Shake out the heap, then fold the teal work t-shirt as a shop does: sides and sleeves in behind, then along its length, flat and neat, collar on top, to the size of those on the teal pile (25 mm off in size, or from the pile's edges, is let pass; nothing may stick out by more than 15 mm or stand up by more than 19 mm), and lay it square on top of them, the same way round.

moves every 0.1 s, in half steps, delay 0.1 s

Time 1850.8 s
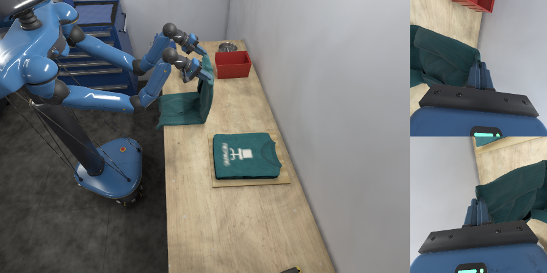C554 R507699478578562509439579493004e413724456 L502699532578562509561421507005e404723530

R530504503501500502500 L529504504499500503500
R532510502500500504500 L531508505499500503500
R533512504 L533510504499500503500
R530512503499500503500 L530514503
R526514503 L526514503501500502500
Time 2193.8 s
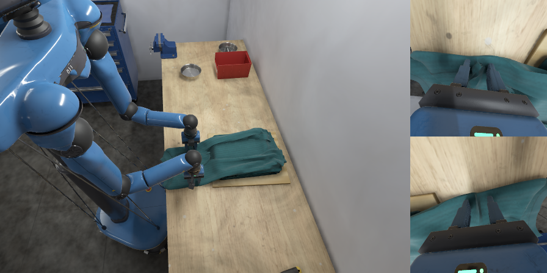C554 R489778372500600500401500489039e415722340 L483778423500600501599500511039e406721441

R499464498504520498500 L499464503496480497500
R499462498504526498504 L499462503496474497504
R501472497502530499500 L499470503496470497500
R500486496502534499500 L499484503496468497500
R501492497504534498500 L502494504496466497500
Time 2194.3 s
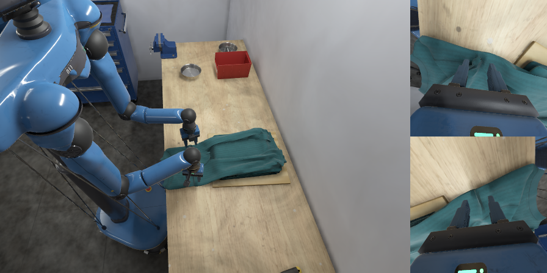C554 R489769372502600502401502513043e415722340 L483769424503600498594498534043e404721442

R499494498504534498500 L502496504496466497500
R498496496504536498500 L499496503497466499500
R500496496504536498503 L498496501497464499503
R501496497504534498500 L499496503496464497500
R501498497504534498500 L499496503496466497500
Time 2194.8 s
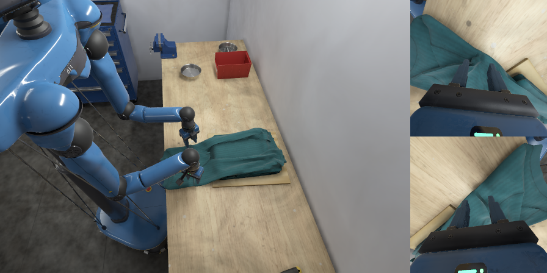C554 R489768371505600505411502545043e413722339 L483768425506600496577498563044e402722442

R501498497504534498500 L499498503496466497500
R501498497504534498500 L499500503496466497500
R499500498504534498500 L501500502496466497500
R499500498504536500500 L501500502495466498500
R501502497506534499500 L500502500496466500500
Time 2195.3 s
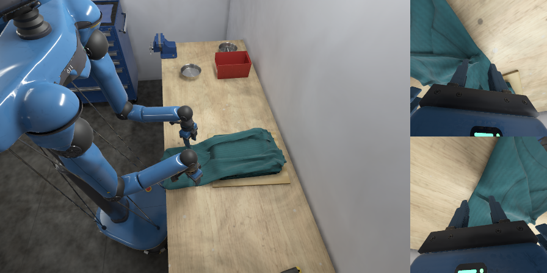C554 R489768370508599506431501572046e411722338 L483768425510599495553499585046e400722443

R502504499506534499500 L500504500496464500500
R500506500504534500500 L501506502493464499500
R499508498504534500500 L501508502493466499500
R499510498507534501500 L501510502496466500500
R502512499507534501500 L501510502496466500500
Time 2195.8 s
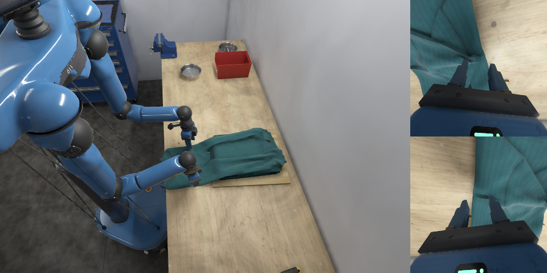C554 R489770370511599509461496592046e408722337 L484770426512599494518504598046e398722443

R502512499504534500500 L500512500493466499500
R502512499504534500500 L500514500495466498500
R502512499504528500500 L500512500496474500500
R500508500504520500500 L500508500497482499500
R500504500 L501504502497490499500
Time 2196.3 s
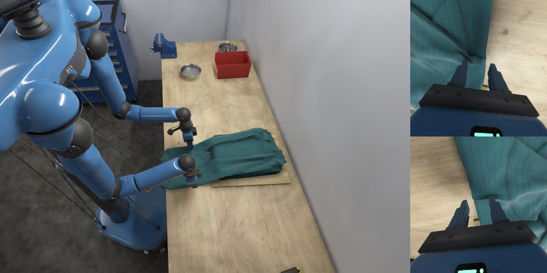C554 R490773370513599510487492599046e407722337 L484773426515599493492509599046e397722443

R499500498500502500500
L500498500500500500500
R500500500
R500502500 L500502500
R501510502 L500510500
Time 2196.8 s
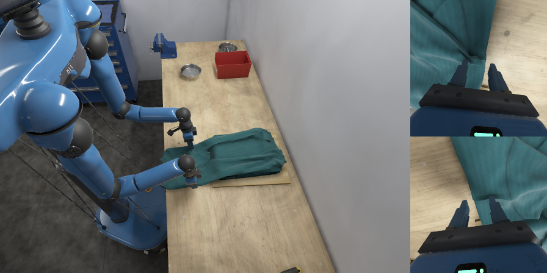C554 R490773369513599510489491599046e407722337 L484773426515599492490509599046e396722443

R501520502 L499520498
R501524502 L499524498503500501500
R498522501 L498522501
R500514500 L500512500
hold
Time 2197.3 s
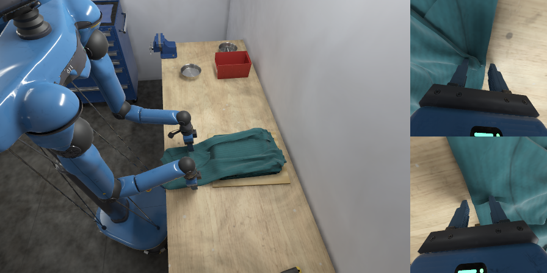C554 R490778370513599510489491599046e407722337 L484778426515599494490508599046e396722443

hold
hold
L500500500
R500502500 L500502500
hold
hold
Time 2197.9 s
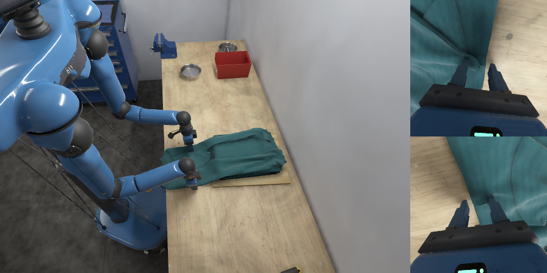C554 R490779370513599510489491599046e407722337 L484779426515599494490508599046e396722443

R500500500500500500491 L500500500500500500491
hold
hold
hold
R499500503
R499502503
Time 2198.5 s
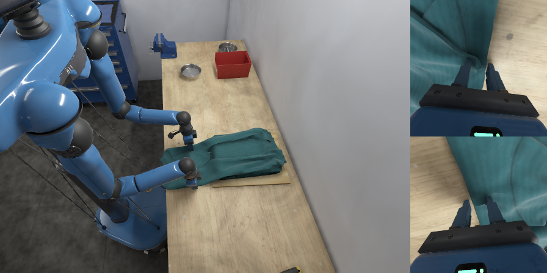C554 R490779370513599510489491599037e407722337 L484779426515599493490508599037e396722443

R501502502500500500491 L501502497500500500491
R500500504 L500502496
R499500507500500500490 L501500493500500500490
R499502507 L500500491
R499502507500500500492 L500502491500500500491
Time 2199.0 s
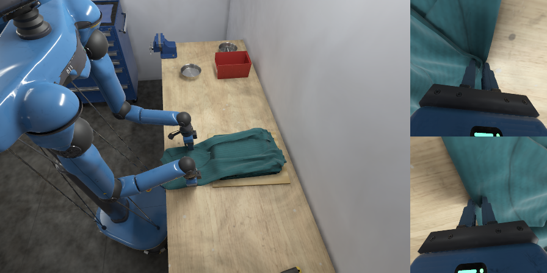C554 R490779371513599510489491599018e407722337 L484779425515599493490508599019e397722443

R499500507 L501502493
R499502507500500500495 L501502493500500500495
R500502509500500500495 L502504490500500500495
R500502509 L502504490
R499502507 L501502493
